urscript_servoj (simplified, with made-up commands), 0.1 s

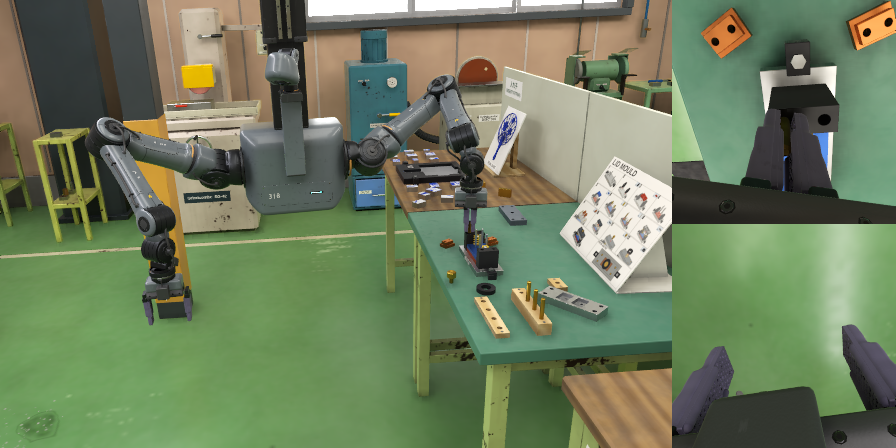R joints -36 127 8 124 -46 7 142, 364 -392 782, 0 0 -100, 0 -100 0, 94. L joints 35 129 -44 132 -66 21 92, 226 524 910, 1 0 -100, 33 94 0, 9. Torso joints 268. Base. Camera 1799 -88 1574, -93 11 -36, 14 99 -4
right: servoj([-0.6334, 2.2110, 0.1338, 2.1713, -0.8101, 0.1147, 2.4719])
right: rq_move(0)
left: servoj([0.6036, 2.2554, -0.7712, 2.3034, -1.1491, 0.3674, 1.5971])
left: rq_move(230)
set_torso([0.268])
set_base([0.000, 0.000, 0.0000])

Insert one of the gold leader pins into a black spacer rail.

right: servoj([-0.6297, 2.2107, 0.1327, 2.1724, -0.8118, 0.1163, 2.4718])
left: servoj([0.5963, 2.2510, -0.7664, 2.2919, -1.1543, 0.3757, 1.5904])
left: rq_move(200)
set_base([0.000, 0.000, 0.0001])
